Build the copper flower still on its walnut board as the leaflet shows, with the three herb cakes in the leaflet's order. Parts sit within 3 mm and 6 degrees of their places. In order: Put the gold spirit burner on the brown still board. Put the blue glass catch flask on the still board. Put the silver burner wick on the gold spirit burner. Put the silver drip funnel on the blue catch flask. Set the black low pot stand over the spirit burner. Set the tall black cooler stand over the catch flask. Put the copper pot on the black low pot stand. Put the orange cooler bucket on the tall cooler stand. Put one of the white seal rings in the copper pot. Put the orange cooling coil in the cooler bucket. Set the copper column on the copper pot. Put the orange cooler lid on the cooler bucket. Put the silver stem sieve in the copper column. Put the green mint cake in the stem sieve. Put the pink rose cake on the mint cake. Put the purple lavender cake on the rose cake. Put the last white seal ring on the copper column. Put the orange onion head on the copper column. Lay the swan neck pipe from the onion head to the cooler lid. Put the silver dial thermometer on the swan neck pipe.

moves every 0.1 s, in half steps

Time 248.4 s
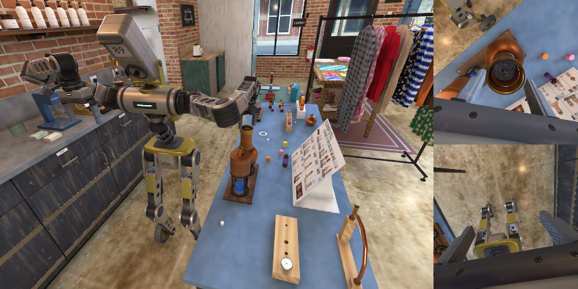C531 R367580441500600500404500527110e308539480 L531615484497600508592499540066e502566414

L500470500
L502450501
L501434503
L503418509500504500500e511462516
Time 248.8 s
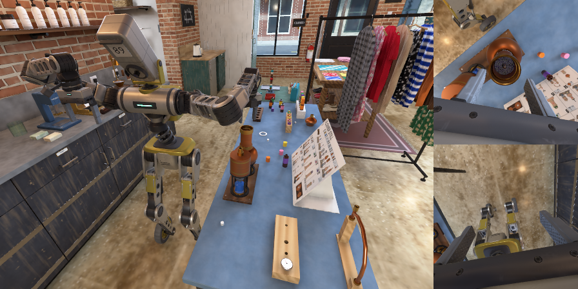C531 R367580441500600500404500527110e308539480 L531605484497600508592499540066e503564415

L510416518497508501460e513440525
L520458539497514501460e531446537
L530512560497522498460
L533554559497524498479
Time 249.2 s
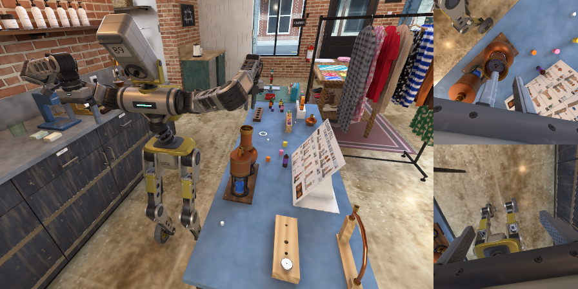C531 R367580441500600500404500527110e308539480 L535596492499600506596500530025e510553423

L527580551497520501500
L522590543498516499500
L520594539498516499500
L519594536498516499500
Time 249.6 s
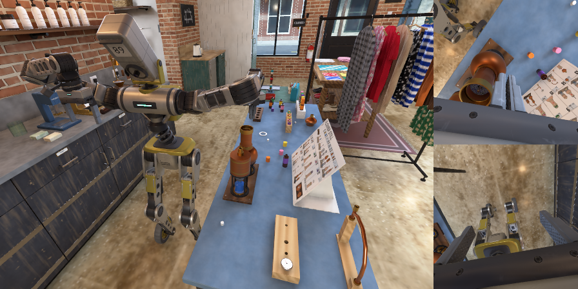C531 R367580441500600500404500527110e308539480 L540614502499600504599500516004e520554431

L519594536498514499500
L518596535498514499500
L518596535498514499500
L517596532499512497500
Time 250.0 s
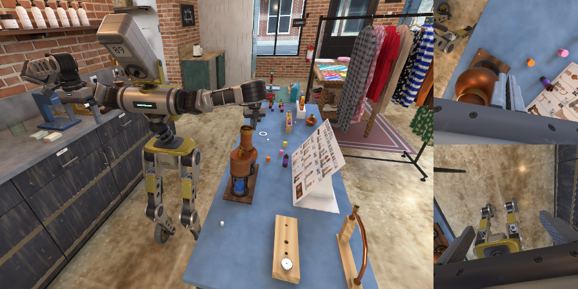C531 R367580441500600500404500527110e308539480 L544635510499600502600501505004e531559442

L517596532499512497500
L515594531498512499500
L515588529498512499500
L512572522498510499500
